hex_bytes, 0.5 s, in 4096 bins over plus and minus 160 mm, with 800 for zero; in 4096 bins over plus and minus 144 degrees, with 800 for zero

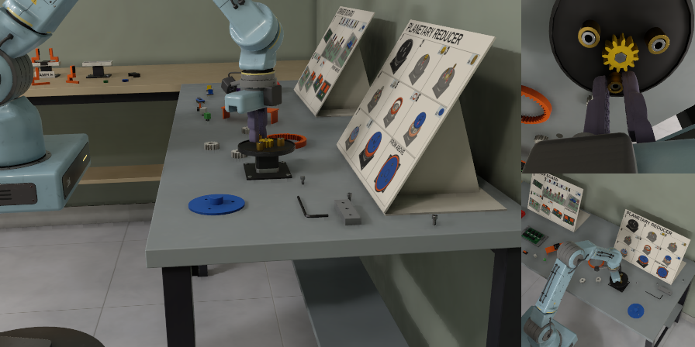R -7 281 1179, 1 100 0, -60 0 -80, 13. Camera 349, -1 29 96, 100 2 0

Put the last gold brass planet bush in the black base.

8007FF8248008008009C3
